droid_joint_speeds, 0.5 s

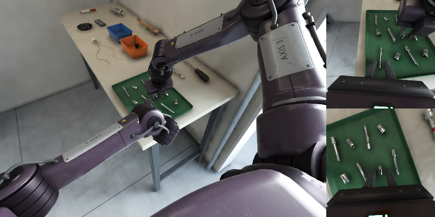R joints -65 140 34 90 -41 1 152, 597 -328 20, 33 -8 -94, -24 -97 0, 29. L joints 62 -15 -89 72 -58 -71 141, 484 -221 21, 71 -12 -70, -16 -99 0, 22. Torso joints 720. Camera 121 -46 577, 54 -36 -76, -55 -83 0

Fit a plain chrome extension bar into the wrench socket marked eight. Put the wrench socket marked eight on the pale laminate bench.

[0.02, 0.00, 0.00, 0.01, -0.01, 0.00, 0.00, 1.00, -0.01, 0.00, 0.04, 0.01, -0.04, -0.02, 0.00, 1.00, 0.000]
